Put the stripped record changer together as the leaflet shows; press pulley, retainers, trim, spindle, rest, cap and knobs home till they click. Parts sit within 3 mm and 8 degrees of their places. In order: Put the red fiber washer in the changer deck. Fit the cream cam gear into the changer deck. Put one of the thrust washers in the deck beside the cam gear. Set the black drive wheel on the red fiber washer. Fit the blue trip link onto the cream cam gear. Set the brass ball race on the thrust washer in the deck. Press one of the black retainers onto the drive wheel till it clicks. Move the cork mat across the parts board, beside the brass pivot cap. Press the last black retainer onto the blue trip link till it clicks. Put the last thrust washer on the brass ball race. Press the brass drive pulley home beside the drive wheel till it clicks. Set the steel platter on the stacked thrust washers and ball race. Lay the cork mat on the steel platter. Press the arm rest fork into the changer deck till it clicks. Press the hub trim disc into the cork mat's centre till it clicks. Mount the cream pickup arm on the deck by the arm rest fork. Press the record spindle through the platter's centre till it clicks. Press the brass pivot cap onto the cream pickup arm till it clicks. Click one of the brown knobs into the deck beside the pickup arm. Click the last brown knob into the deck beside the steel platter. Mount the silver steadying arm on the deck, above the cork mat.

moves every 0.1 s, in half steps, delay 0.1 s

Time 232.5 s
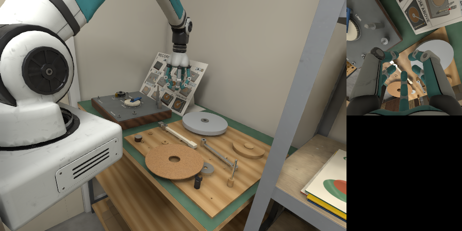C525 R508569472500600500567500426041t500470647i526492647m516522647r484522647l473491647e469468386

R556506475t500502500r500501500l500500501
R555506473t500506498i494502497m496494497r504494497l506502497
R555510473t500500501i501499500m501501500r499501500l499500500
R553514475t500501501
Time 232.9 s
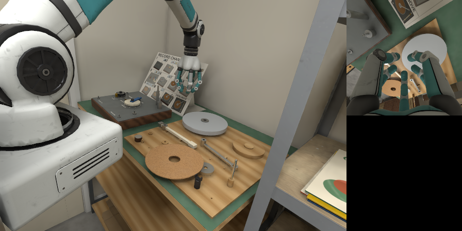C525 R520571467500600500567500425032t500473645i522493645m513518645r487518645l478493645e474470385

R553518475l496499502
R551520476t500501500
R550526477
R545532478500498500500
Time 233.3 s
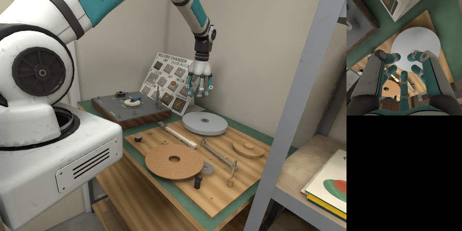C525 R531575463500600500567500425037t500473647i525492646m516521646r484521646l474492647e480473384

R541538481
R534544483
R525550487
R517554490
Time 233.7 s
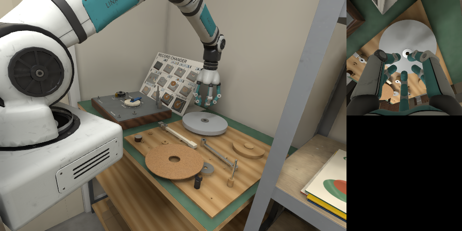C525 R539585459500600500567500426037t500473647i525492646m516521646r484521646l474492647e485479385

R510548493
R502538496
R498522497
R499510498
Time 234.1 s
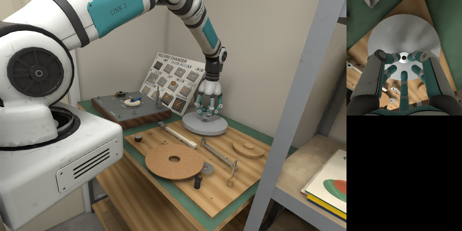C525 R541595459500600500567500426037t500473647i525492646m516521646r484521646l474492647e487483387

hold
hold
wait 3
R499500498
hold
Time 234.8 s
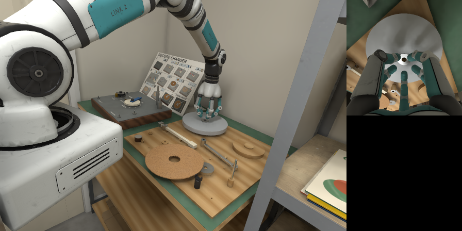C525 R541595459500600500567500426037t500473647i525492646m516521646r484521646l474492647e487484387

hold
hold
R498508497
R498518497
R499522498
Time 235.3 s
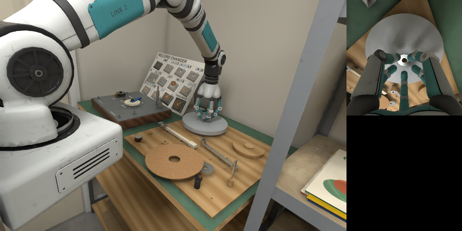C525 R541598459500600500567500426037t500473647i525492646m516521646r484521646l474492647e487485388

R502516499
R500512497
R500510497
R499508498
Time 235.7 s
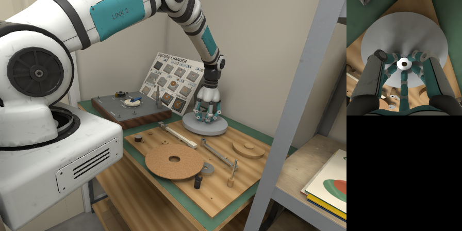C525 R541601459500600500567500426037t500473647i525492646m516521646r484521646l474492646e488487388

R499510498
hold
Ri501500500
R500510497m500501501
Ri501500501r500500501
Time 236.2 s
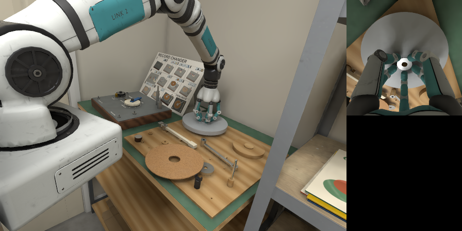C525 R541601459500600500567500426037t500473646i525492646m515521646r484521646l474492646e488487388

Rt500501501i500500501m500500501l501500501
Rt500505500i496502500m498497500r503497500l505501500
Ri496502500m497496500r505494500l508502500
R499512496t500506500i495502500r503496500l505501500
Rt500505500i496501500m498496500r500501500l504501500
Rt500499500i496501500m500501500l499500500
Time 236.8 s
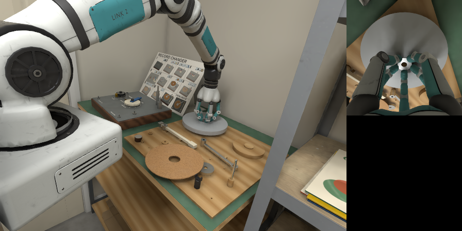C525 R541601459500600500567500426028t500479647i521493647m513518647r487518647l479493647e488487388

Rt500502498i497501498m498497498r502496498l504501498
Rt500505497i493502496m495493496r505492496l508502496
hold
Rt500505498i494502497m496493497r505493497l508503497
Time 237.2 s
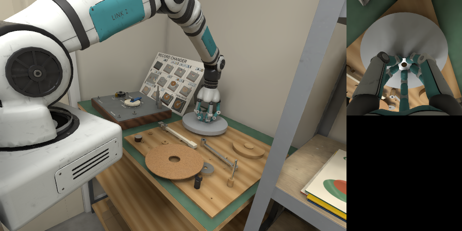C525 R541601459500600500567500426024t500482645i518494645m512517645r487517645l480493646e488487388

Rt500504499i493503497m495493497r506492497l509504497
Rt500505498i492503496m495492496r506491496l510504496
Rt500506497i491503495m494491495r507490494l511504494
R498510497i489504494m493490494l512505493
R498502497t500508496i488504493m492489493r508488493l513505493
R498492497i487505493m492488493r509487492l515506492
R498478497t500509495i486505492m491487492r510486491l516506491
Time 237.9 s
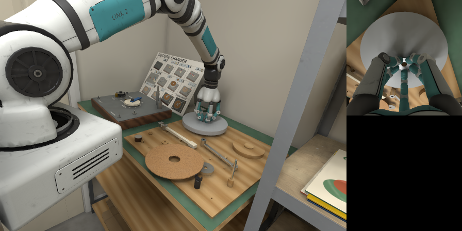C525 R541601459500600500567500426024t500482645i518494645m512517646r488517646l481493646e488487388

R496458498t500510495i485505491m490486491l517506491
R491428501t500511494i484506490m489486490r511485490l518507490
R482404506t500512493i483506489m489485489r512484489l519507488
R465398513
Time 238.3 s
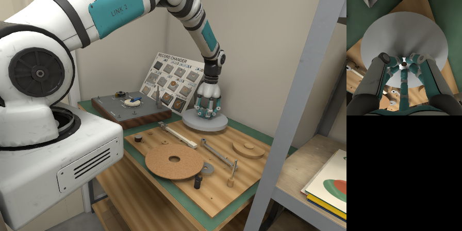C525 R540591459500600500567500426023t500482645i518494646m512516646r488517646l481493646e485479386

R449402519
R432414526
R422428531
R411444534
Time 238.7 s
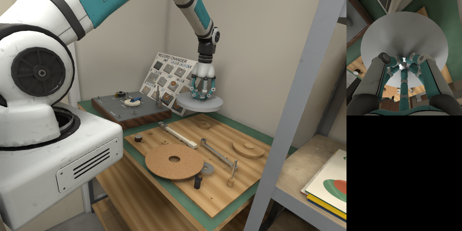C525 R528572464500600500567500426023t500482645i518494646m512516646r488517646l481493646e476470384

R406452537
R401462536
R399470537
R400478539
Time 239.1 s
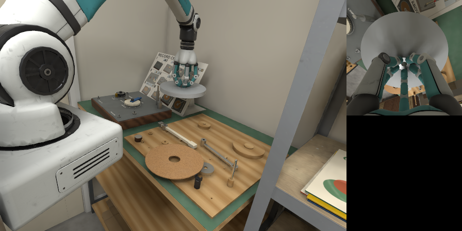C525 R507564472500600500567500426023t500482645i518494646m512516646r488517646l481493646e466465385

R400484539500498500500
R400488539
R399490537
R399496537
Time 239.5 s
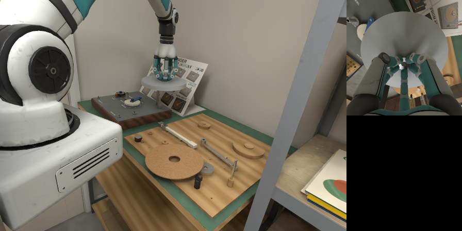C525 R483562482501600500568499427023t500482645i518494646m512516646r488517646l481493646e457465388

R397500538
R397502538
R399506537
R403518537
